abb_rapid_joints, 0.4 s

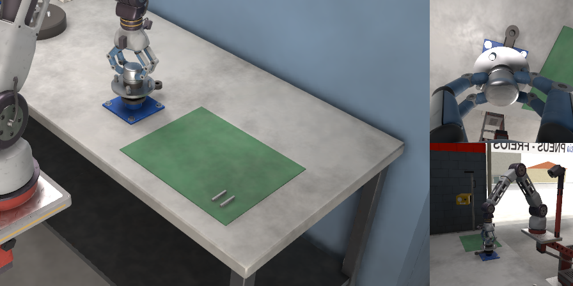R joints -17 32 108 0 40 90, 766 150 109, 0 0 -100, 29 -96 0, 37, tips 18 -27 130, 18 26 130, -18 28 130, -18 -27 130. Torso joints 459. Base. Camera -210 -1051 1049, 59 53 -61, 70 -72 5
MoveAbsJ [-16.6,32.1,108.1,-0.3,40.0,90.1], vmax, fine, tool0;
g_MoveTo 37.1;
Set_thumb [18.4,-26.7,130.1];
Set_index [18.4,26.4,130.5];
Set_middle [-18.4,27.5,130.1];
Set_ring [-18.4,-27.0,129.9];
Set_torso [459.4];
Set_base [0.0,0.0,0.0];

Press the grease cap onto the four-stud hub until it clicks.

MoveAbsJ [-16.5,32.1,108.1,-0.2,40.1,90.0], vmax, fine, tool0;
g_MoveTo 37.4;
Set_thumb [18.5,-27.7,130.4];
Set_index [18.4,26.7,131.2];
Set_middle [-18.4,27.8,130.9];
Set_ring [-18.4,-27.6,130.9];
